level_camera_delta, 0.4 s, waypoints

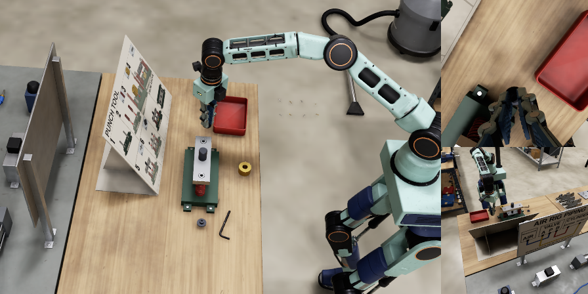R 73 1410 1256, 1 100 -1, 68 0 73, 11. Base. Camera 2410, 6 77 63, 100 -8 0

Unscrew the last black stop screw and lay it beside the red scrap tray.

R500541500500500501489 B500500500
